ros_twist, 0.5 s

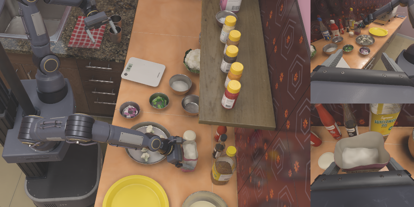R 730 -301 84, 77 -1 -63, -2 -100 0, 110. L 361 270 287, 43 -84 -32, -89 -45 -4, 110. Camera 513 -921 1374, 5 58 -81, 100 -7 2

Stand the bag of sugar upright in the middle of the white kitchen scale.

right_twist: {linear: {x: 0.001, y: 0.000, z: 0.000}, angular: {x: 0.00, y: 0.00, z: 0.00}}
right_gripper: {position: 0.095}
left_twist: {linear: {x: 0.000, y: 0.000, z: 0.000}, angular: {x: 0.00, y: 0.00, z: 0.00}}
left_gripper: {position: 0.110}
